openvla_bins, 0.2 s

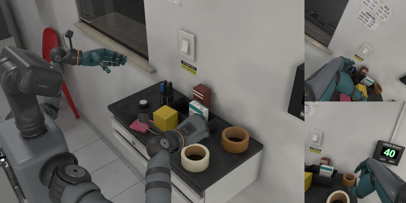R 135 89 1020, 27 25 93, 74 -68 -3, 27, tips 15 17 124, 15 76 125, 6 43 74, -10 40 66, -21 39 59. L -141 -145 1253, 86 48 -20, -45 50 -74, 96, tips 15 12 123, 21 -106 124, 4 -106 125, -13 -107 122, -28 -104 102. Camera 862, -7 -81 -58

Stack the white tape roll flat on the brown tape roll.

123 142 143 104 122 115 76 128 128 128 128 128 128 128 128 128 128 129 128 128 128 128 128 128 128 128 128 128 255 128 128 128 128 128 128 128 128 128 128 128 128 128 128 128
